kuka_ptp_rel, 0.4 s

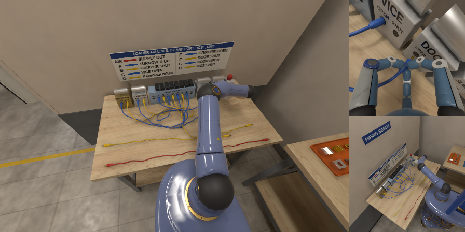R joints 10 73 -61 78 -64 -81 157, 653 -312 61, 73 26 -64, 33 -94 0, 10, tips 0 -14 132, 9 5 131, -13 7 132. Torso joints 543. Base. Head -12 52. Camera 14 135 710, 60 -13 -79, -21 -98 0

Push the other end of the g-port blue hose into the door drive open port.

PTP_REL {A1 0.19, A2 0.16, A3 0.14, A4 -0.81, A5 -0.04, A6 0.34, A7 0.48}
GRIP(0.2)
SET_thumb({thumb_x 0.0, thumb_y 1.0, thumb_z -0.5})
SET_middle({middle_x 0.6, middle_y -0.3, middle_z -1.1})
